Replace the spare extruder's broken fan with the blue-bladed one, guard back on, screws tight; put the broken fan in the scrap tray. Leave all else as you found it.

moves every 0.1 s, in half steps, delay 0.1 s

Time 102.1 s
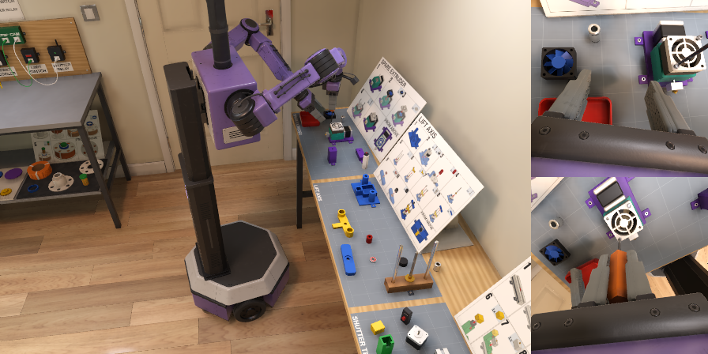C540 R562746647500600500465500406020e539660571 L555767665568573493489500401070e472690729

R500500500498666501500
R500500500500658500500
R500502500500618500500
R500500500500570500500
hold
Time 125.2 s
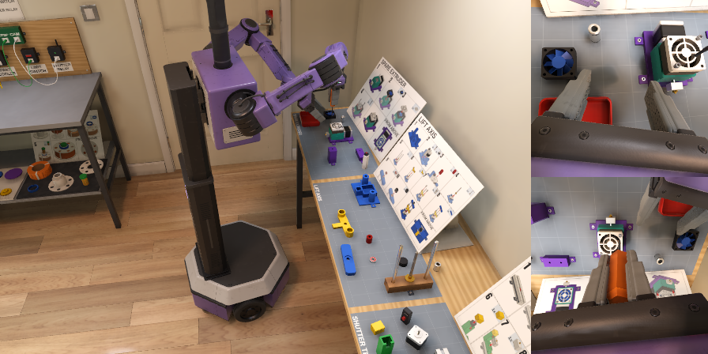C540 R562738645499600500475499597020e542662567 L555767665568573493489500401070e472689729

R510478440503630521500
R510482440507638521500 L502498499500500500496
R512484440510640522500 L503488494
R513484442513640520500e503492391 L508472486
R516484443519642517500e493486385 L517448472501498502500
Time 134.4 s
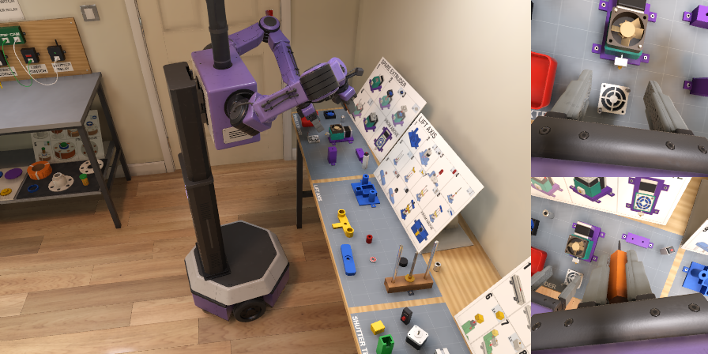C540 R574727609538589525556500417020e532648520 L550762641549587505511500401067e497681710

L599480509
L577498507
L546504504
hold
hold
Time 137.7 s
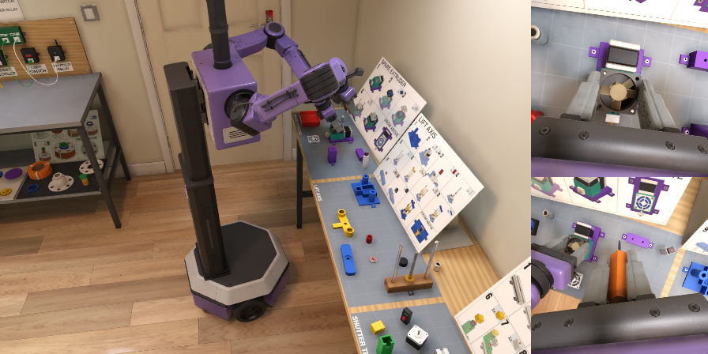C540 R574727609538589525556500417020e532648520 L570768642549587505510500400049e501687704

L496434505
L476434532
L453444563500496500500
L433464593
L420482611500494500500
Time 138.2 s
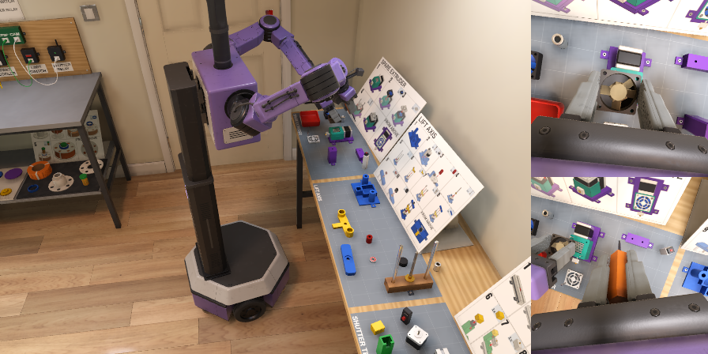C540 R574727609538589525556500417020e532648520 L566757648550587505510500401049e497680709

L413494619500494500500
L411500620501492502500
L414508617
L420518607501494502500
L439542580
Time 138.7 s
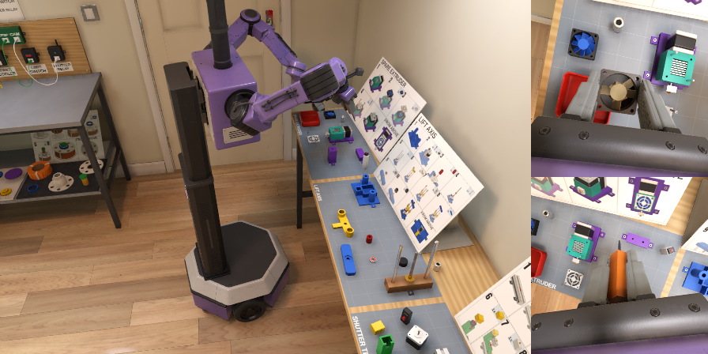C540 R574727609538589525556500417020e532648520 L550756670550587507514500401049e475678726

L460562552e449538524
L480570525500498500500
L492564511
L497542504
L498524501
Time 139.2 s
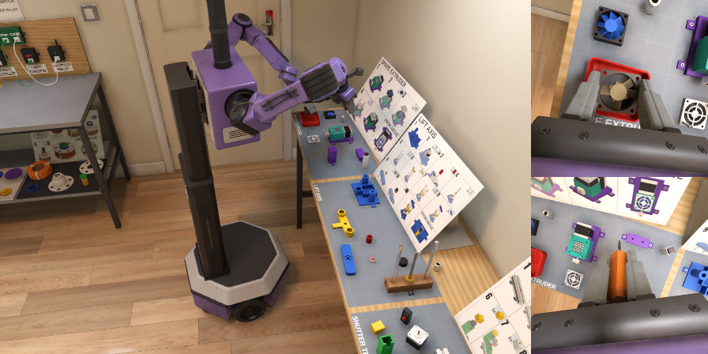C540 R574727609538589525556500417020e532648520 L543766679549587508516500401049e464684731

hold
hold
hold
hold
L500510500
L498522501
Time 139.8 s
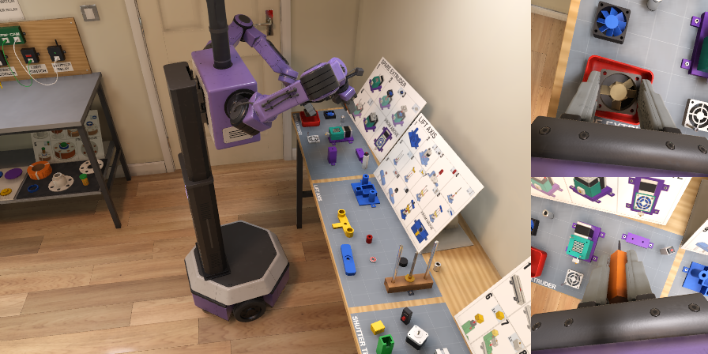C540 R574727609538589525556500417020e532648520 L543769679550587508516500401049e465686731

L498536501501500502500
L498546501
L500546500
L500542500
L500528500
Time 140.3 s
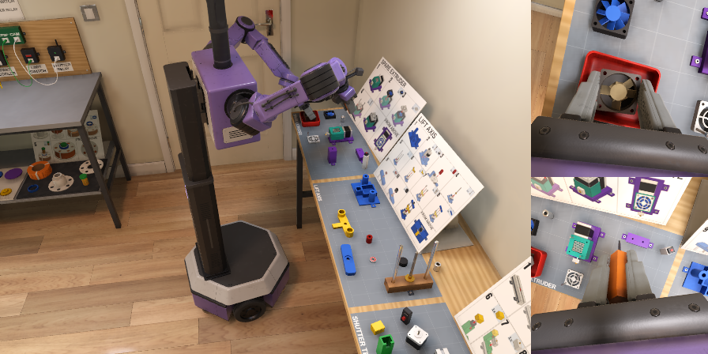C540 R574727609538589525556500417020e532648520 L543775679549587508516500401049e467688730

hold
hold
L499500498500500500510
L499500498500500500506
hold
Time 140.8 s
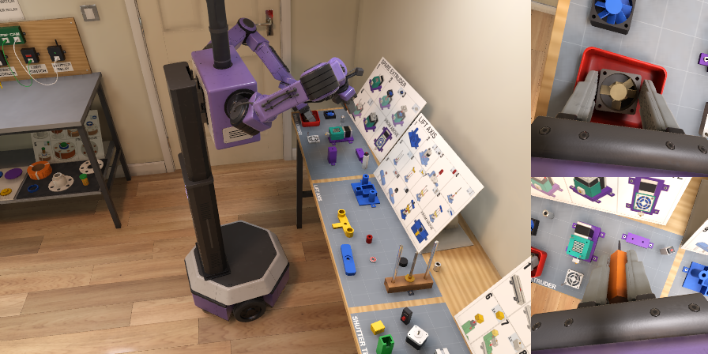C540 R574727609538589525556500417020e532648520 L543778679549587508516500401059e469690730

L500500500
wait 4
L500484500
L500464500
L504430503
L513404507500500500515
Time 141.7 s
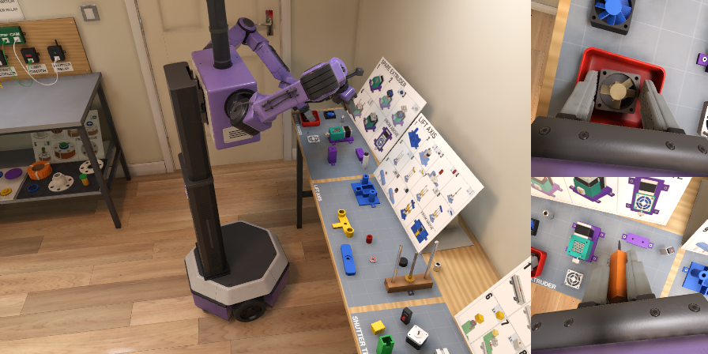C540 R574727609538589525556500417020e532648520 L543777679549587508516500401055e468689730

L533392514500502500500
L558398525500504500500
L585432537500506500500
L602472544500510500500
L593524540
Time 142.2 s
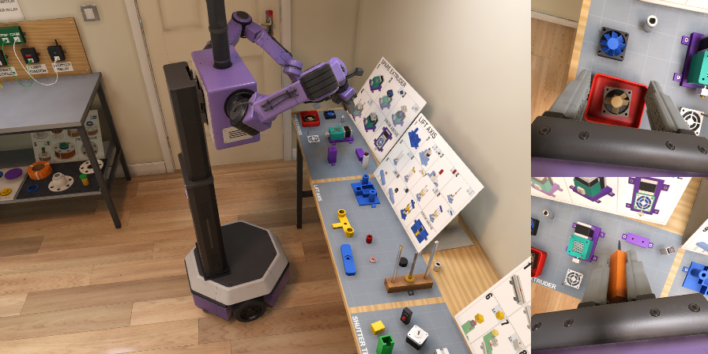C540 R574727609538589525556500417020e532648520 L550759682549587507514500401070e465681731

L575558531500506500500
L546572520
L526566510
L512544505
hold
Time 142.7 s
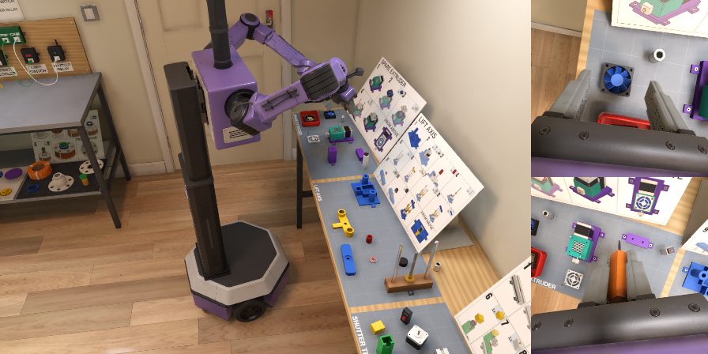C540 R574727609538589525556500417020e532648520 L564767688549587505510500401070e474684727

hold
hold
hold
hold
L506512499500502500493
L513524499
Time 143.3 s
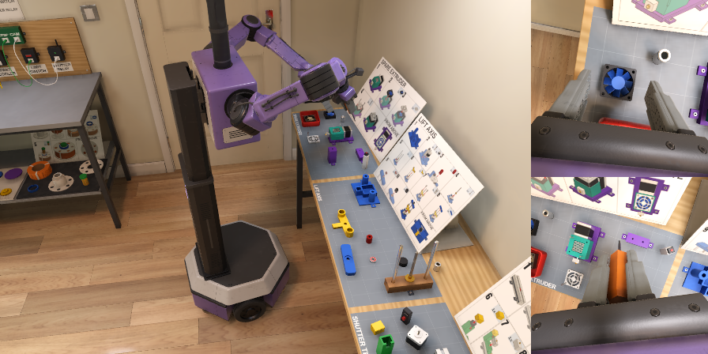C540 R574727609538589525556500417020e532648520 L565770688549587505510500401070e475685727

L515538498
L513546499
L509546500
L504540500
L500528500
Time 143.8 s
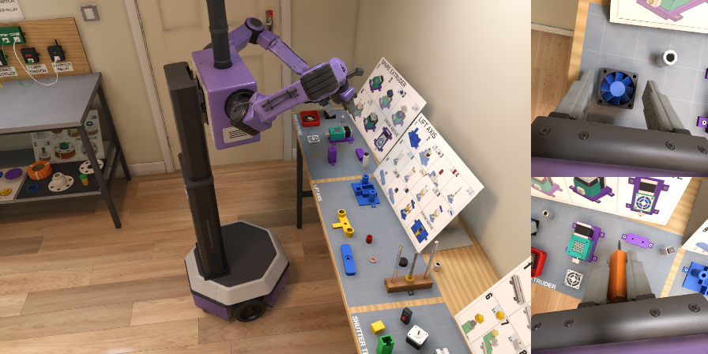C540 R574727609538589525556500417020e532648520 L567777688549587505509500400063e478688725

hold
hold
hold
L500500500
L500500500500500500460
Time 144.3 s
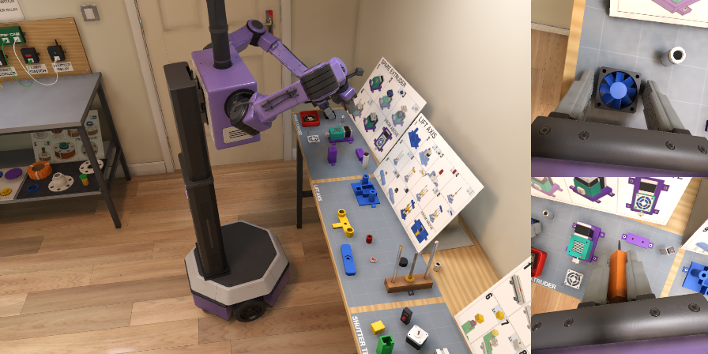C540 R574727609538589525556500417020e532648520 L567780688549587505510500400063e479690725

L500500500500500500460
L500500500500500500460
L500500500500500500490
L500500500500500500490
L500500500500500500490
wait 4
L500482500
L500462500
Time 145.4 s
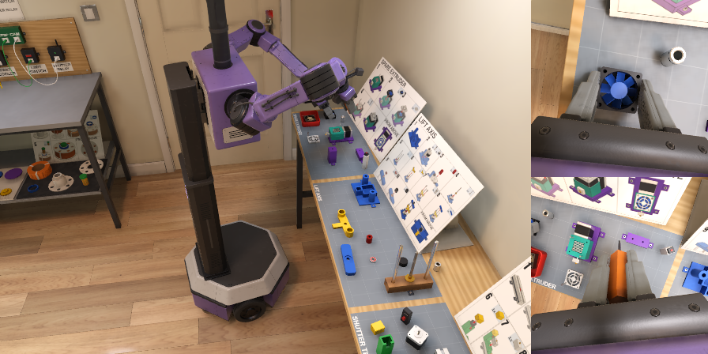C540 R574727609538589525556500417020e532648520 L567780688549587505510500400049e479690725

L500426500e477472513
L501396497
L499380482
L502382458
L502414421
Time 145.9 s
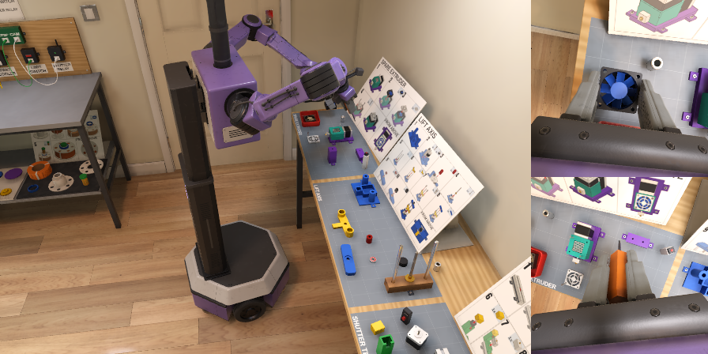C540 R574727609538589525556500417020e532647520 L567764687550587505510500400049e476685727

L506450387
L506480364
L505494353
L505498348
L502500352
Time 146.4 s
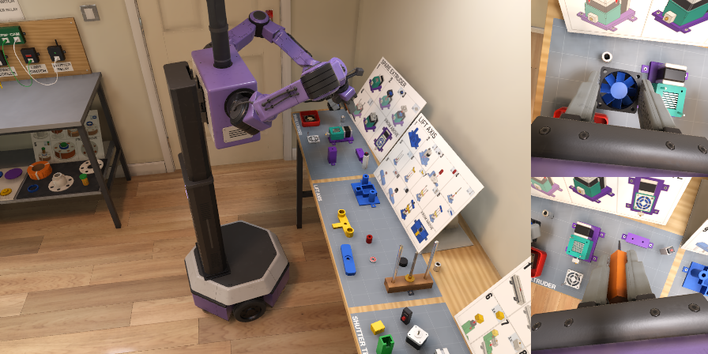C540 R574727609538589525556500417020e532647520 L568756665549587505510500400049e485679720

L503514370
L502528393
L500542431
L500546463
L499536487
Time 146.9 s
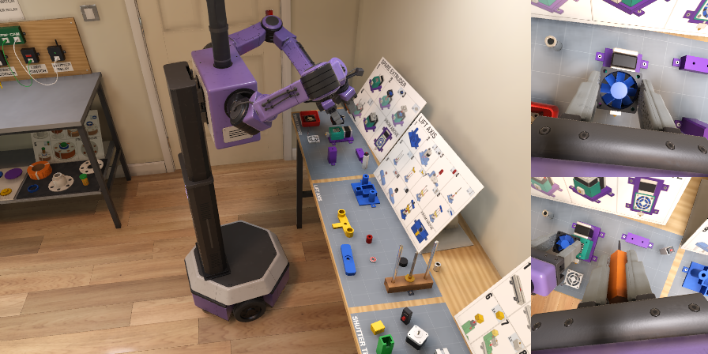C540 R574727609538589525556500417020e532647520 L569760643549587505510501400049e499680706

hold
hold
hold
R499500498
hold
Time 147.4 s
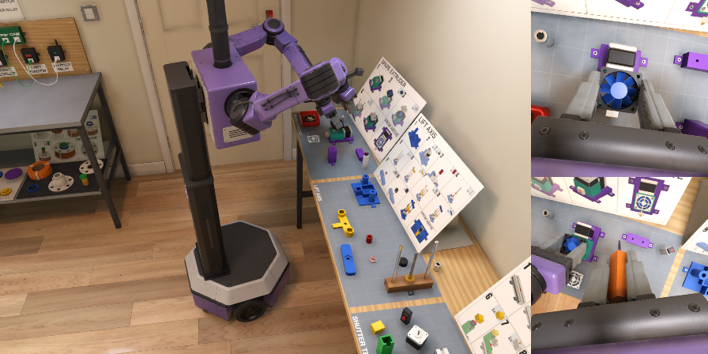C540 R574727609538589525556500417020e532647520 L569764642549587505510500400049e501682705

L500502500
L500504500
L499510503
L499514503
L498516501
L500512500
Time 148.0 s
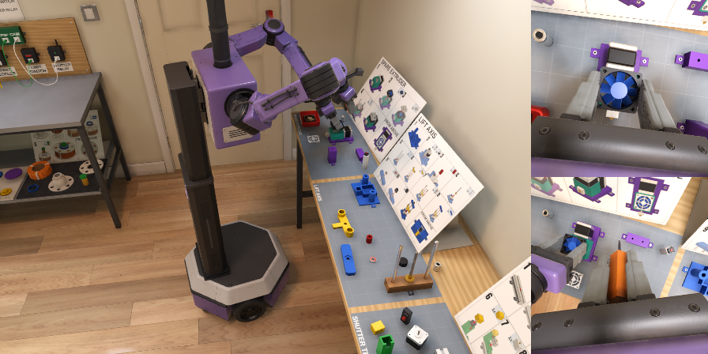C540 R574727609538589525556500417020e532647520 L569765642549587505510500400049e501683704

hold
L500502500
hold
hold
L500506500
L500514500
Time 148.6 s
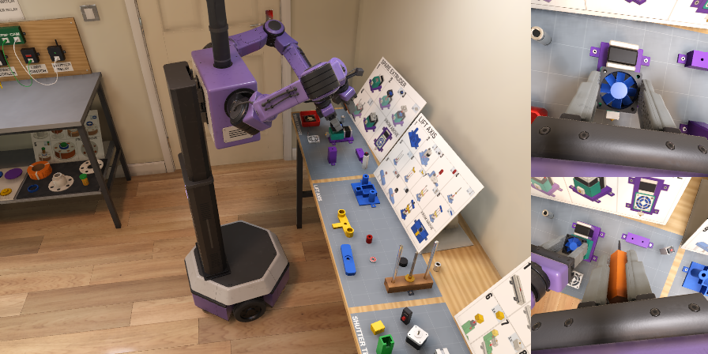C540 R574727609538589525556500417020e532647520 L569766642549587505510500400049e501684704

L500520500
L500522500
hold
L498510501
hold
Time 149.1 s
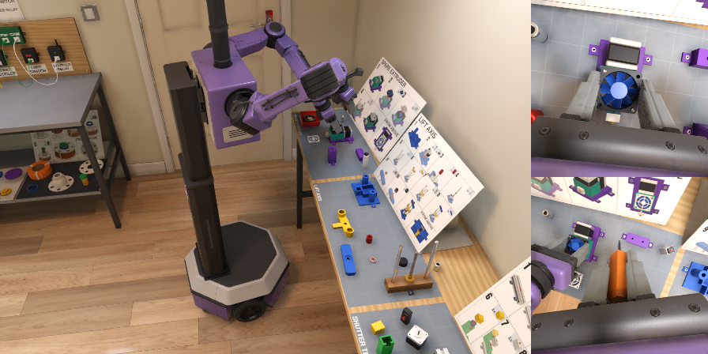C540 R574727609538589525556500417020e532647520 L569770642549587505510500400049e502686704

hold
L500504500500500500515
hold
hold
R500498500
hold
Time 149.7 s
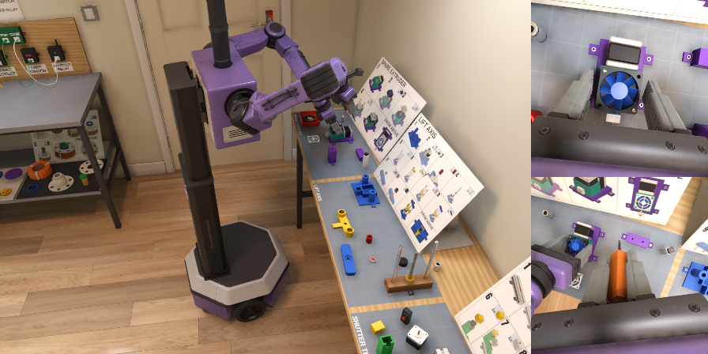C540 R574727609538589525556500417020e532647520 L569770642549587505510500400064e502686704

hold
L498482501
L496464500500500500504
L471448498
L439444493
L400456489
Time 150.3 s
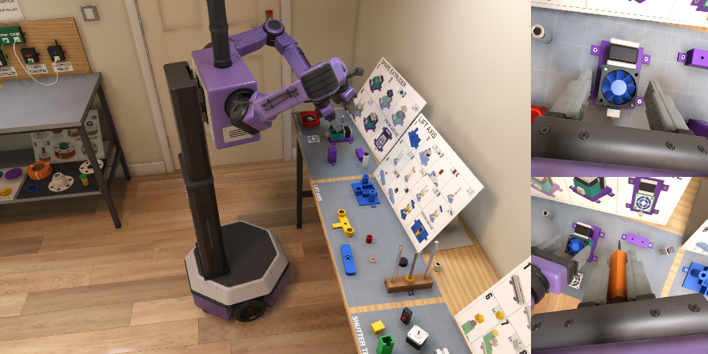C540 R574727609538589525556500417020e532647520 L567765642549587505510500400068e501684705

L377476489
L374510488
L387540490
L418556493
L449556494
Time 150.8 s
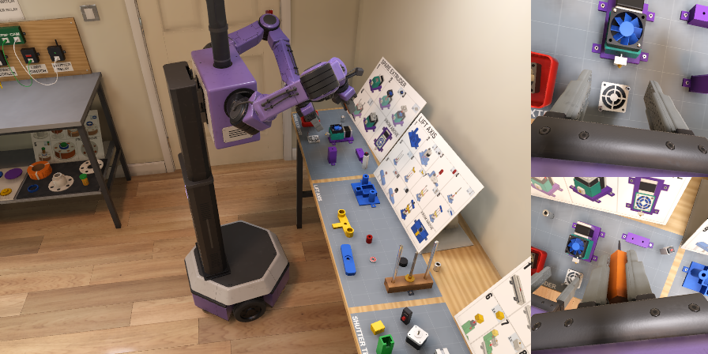C540 R574726609538589525556500417020e532647520 L546764640550587505509500400068e496679709

L475540496
hold
L495510498
hold
hold
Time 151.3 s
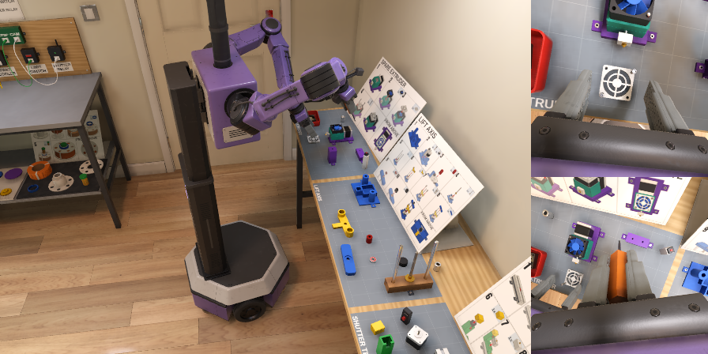C540 R574727609538589525556500417020e532647520 L541770639549587505510500400068e497683709

hold
L505510502500500500495
L511522503
L515538503
L517548502
L514548501
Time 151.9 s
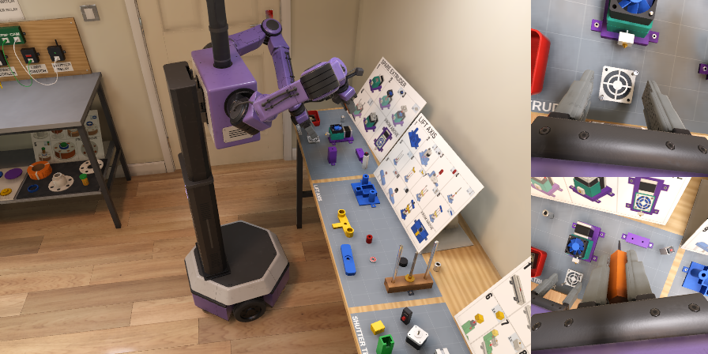C540 R574727609538589525556500417020e532647520 L542773640549587505510500400063e498685708

L509540500
L503526501
L500514500
hold
hold
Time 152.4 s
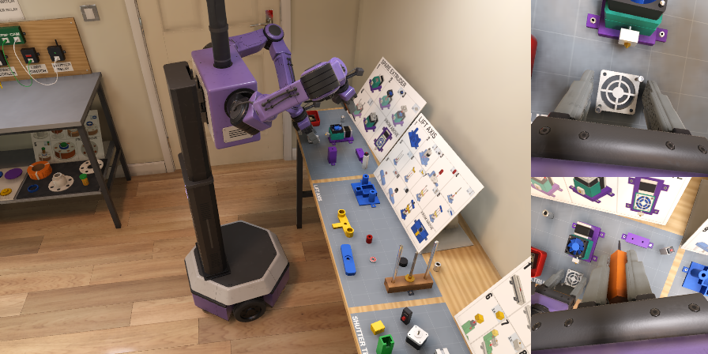C540 R574727609538589525556500417020e532647520 L544780640549587505510500400063e499689707

hold
L500500500500500500460
L500500500500500500460
L500500500500500500460
L500500500500500500490
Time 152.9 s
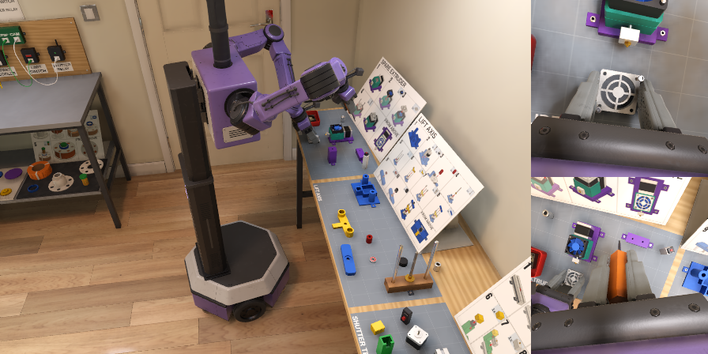C540 R574727609538589525556500417020e532647520 L544781640549587505510500400049e499689707

L500500500500500500490
L500500500500500500490
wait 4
L500488500
L500474500
L500458500
L500444500
L500420500
L503402501
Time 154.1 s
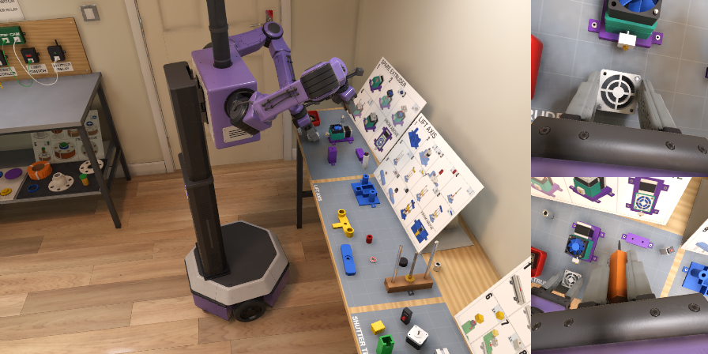C540 R574727609538589525556500417020e532647520 L544775640549587505510500400049e499686708

L524396502
L550406504
L583434509
L607464511
L619488512
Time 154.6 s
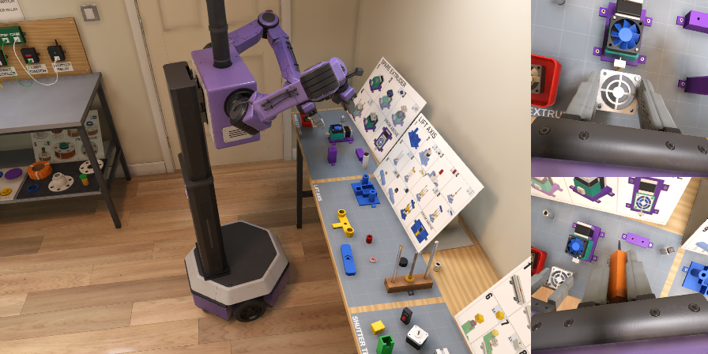C540 R574726609538589525556500417020e532647520 L550758640549587505510500400049e496677710

L614504512
L583518509
L549528505
L520524503
hold
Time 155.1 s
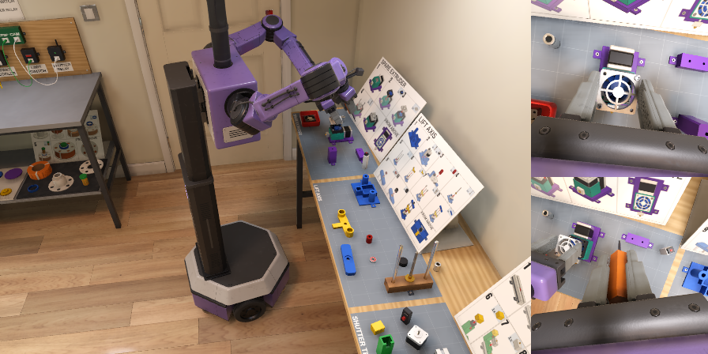C540 R574727609538589525556500417020e532647520 L569758642549587505510500400049e500679705

hold
hold
hold
hold
L499504498
L499510498
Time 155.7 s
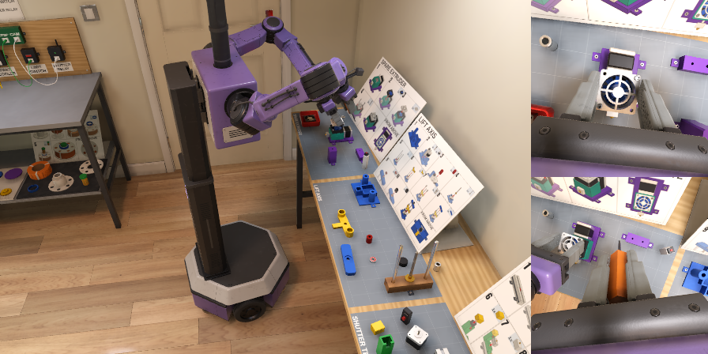C540 R574727609538589525556500417020e532647520 L570760643549587505510500400049e500680705

L499514498500502500500
L500516500
L500518500500500500500
L500518500500498500500
hold
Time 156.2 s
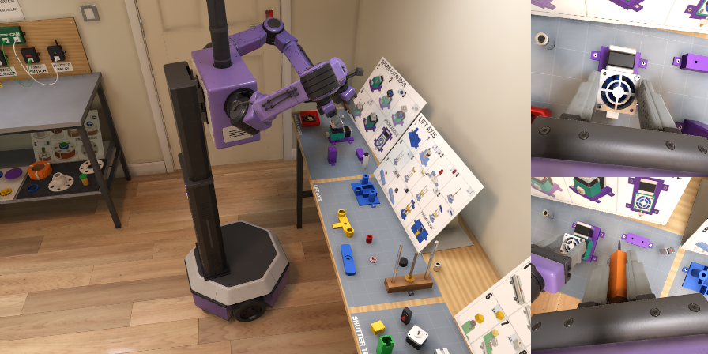C540 R574727609538589525556500417020e532647520 L570763642549587505509500400049e501682705

hold
L500502500
hold
hold
hold
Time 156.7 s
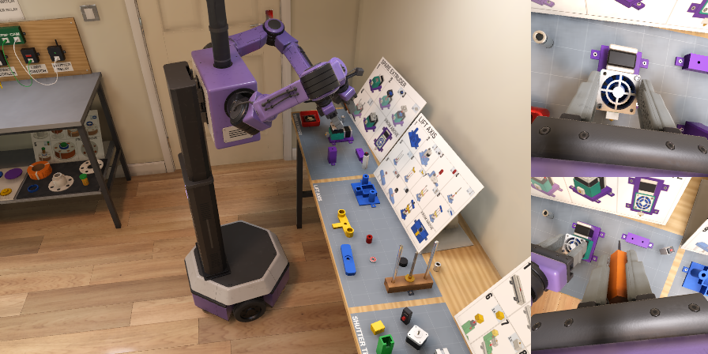C540 R574727609538589525556500417020e532647520 L570764642549587505510500400049e501683704

L500504500
L500508500
L500512500
L500514500
hold
hold
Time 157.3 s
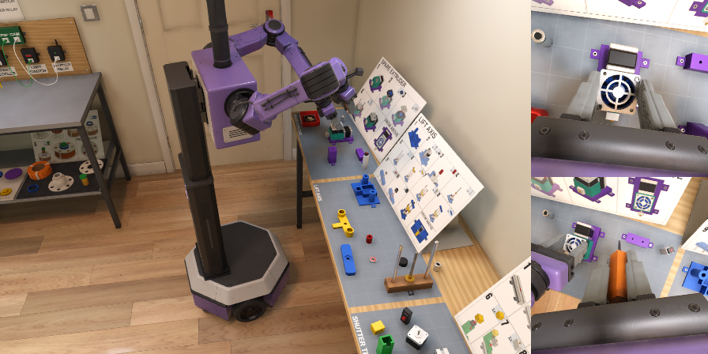C540 R574726609538589525556500417020e532647520 L570766642549587505510500401049e501683704

L500504500
hold
hold
L500504500500500500515
hold
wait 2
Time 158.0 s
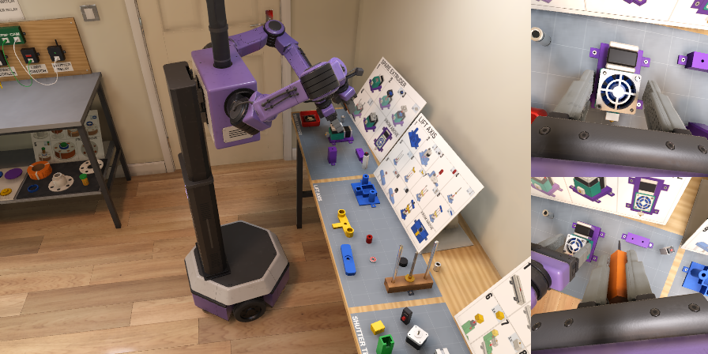C540 R574727609538589525556500417020e532647520 L570767642549587505510500400064e501684704

hold
hold
R500500504495490496500 L498486501
R501502511492474490500 L497472504499500498506
R503506521485446481500 L490452515499504494500
R501508531479420471500 L481442531500510488500
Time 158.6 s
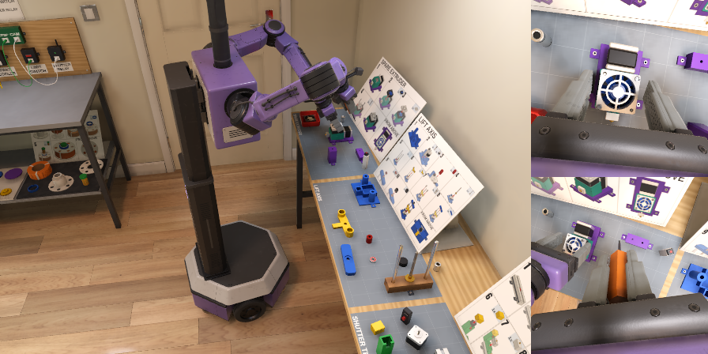C540 R574727610538589526559498419020e532647520 L570765642549587505510500400070e501683704

R501510543471396461500 L470448553500518479500
R501512550468380456500 L459466571500524475500
R498516554466368455500 L449488581500526470500
R498516554466362459500 L446506583500526470500
R497516552465360462500 L448532575499520478500
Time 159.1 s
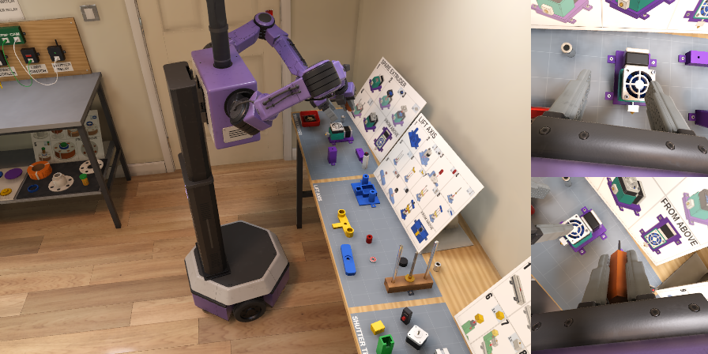C540 R574729617538585536592469475020e534648524 L564757652560580499499500400070e489680717

R496518550465358467500 L454552562499514487500
R495518549463358470500 L465558545
R494520547461360476500 L476550532
R493518545459360480500 L487534518
R491520542458358482500
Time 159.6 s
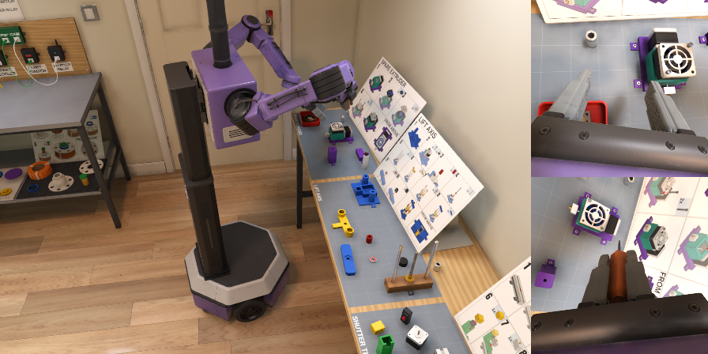C540 R574732627520589542564456564020e540654529 L556765664567573492489500401070e474686728

R492520539452358483500
R494520538448360485500
R496516534447370486500 L498500501
R497514531450384489500
R498522522463412491500
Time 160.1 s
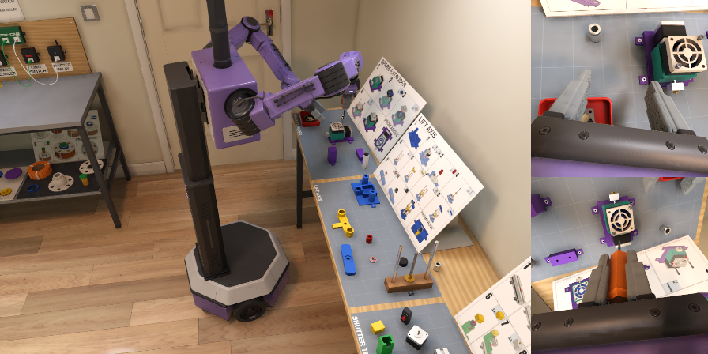C540 R573736634499598519480482596020e545659549 L555767665567573493489500401070e473687728

R499534514474440494500
R501544506
R501546502
R500534500
R500520500
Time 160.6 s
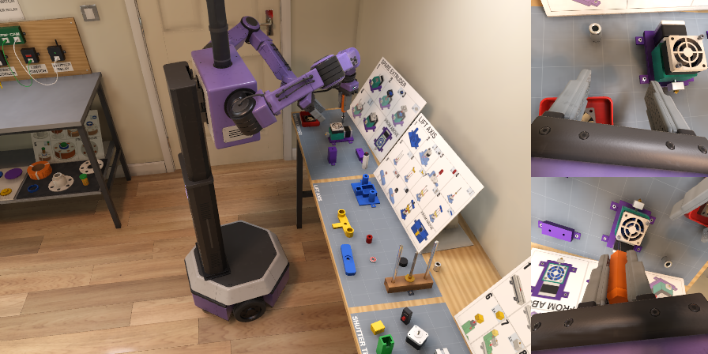C540 R573743638499600500442500582020e543662563 L555767665567573493489500401070e473687728

hold
R500502500500498500500
hold
hold
hold
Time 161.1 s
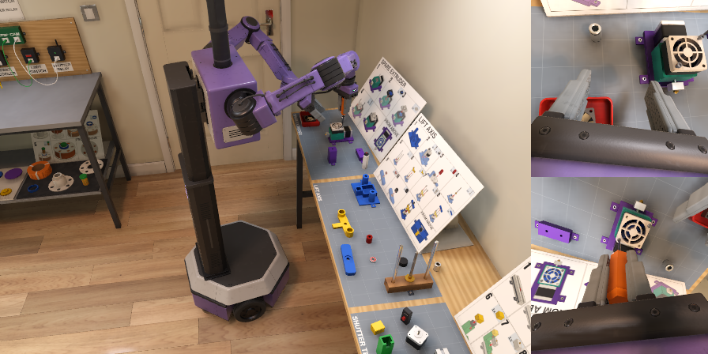C540 R573745638500600500441500581020e544664564 L555767665567573493489500401070e473687728

R499502498
R501504497
R501508497
R502512499500502500500
R500510500500512500500
R500508500500530500500
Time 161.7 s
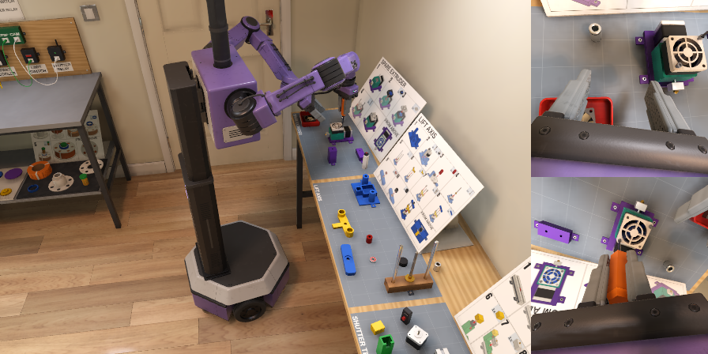C540 R573746637500600500441500581020e544664563 L555767665567573493489500401070e473687728

R500506500499570498500e494496506
R502506499500610500500
R502506499500642500500
R502506499500658500500e493490508
R502506499499664498500
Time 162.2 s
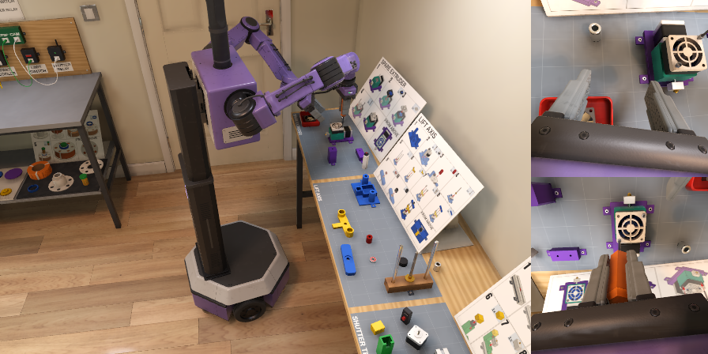C540 R573746637500600500485500599020e544664564 L555767665568573493489500401070e473688728

R502506499497666499500
R502506499497668499500
R502506499500668500500e492488514
R502506499500668500500
R502506499500666500500
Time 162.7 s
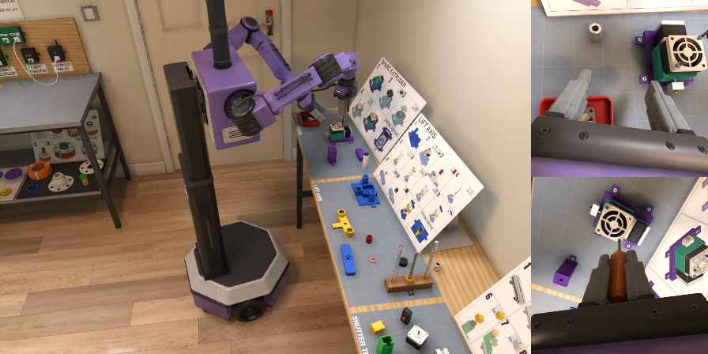C540 R573746638500600500581500559020e542662566 L555767665568573493489500401070e473688728

R502506499497666499500
R502506499497666499500
R502506499497668499500e486484517
R502506499500668500500
R502506499499668498500
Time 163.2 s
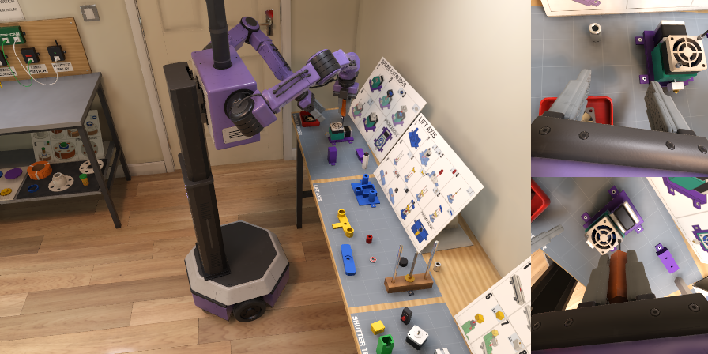C540 R573746638500600500589500454020e540659567 L555767665568573493489500401070e473688728

R500506500499668498500e483484519
R500506500497668499500
R500506500498668501500e479482523
R502506499500666500500
R500506500500666500500
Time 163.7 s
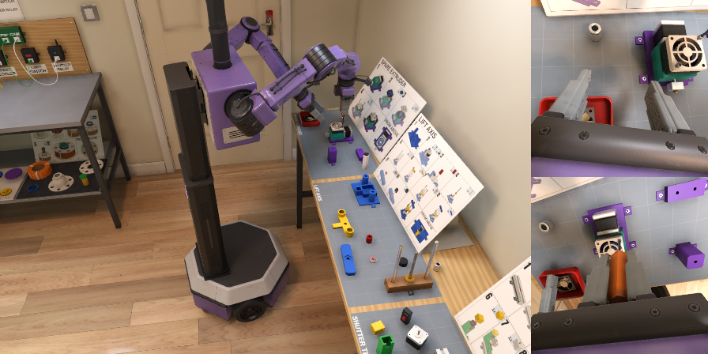C540 R573747637500600500498500400020e537656571 L555767665568573493489500401070e473688728

R500506500500666500500
R500506500498668501500e475486530
R500506500498668501500e479488523
R500506500498668501500
R500506500498668501500
